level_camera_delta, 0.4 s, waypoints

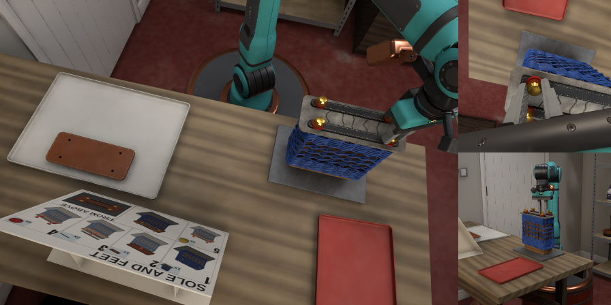R 374 556 291, 0 100 0, -97 0 -25, 21. Base. Camera 826, 4 91 40, 100 -5 0

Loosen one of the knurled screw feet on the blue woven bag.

R500500500500535500515 B500500500
